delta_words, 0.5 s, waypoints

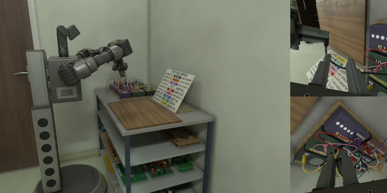R -190 277 1743, 12 86 50, -97 0 24, 12. L -224 241 1870, 34 54 -77, 10 79 60, 28. Base. Camera 501, 0 26 97, 100 0 0

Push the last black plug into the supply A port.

R down 1 close 12 L right 25 down 25 near 85 tipnear 8 cw 2 B500500500
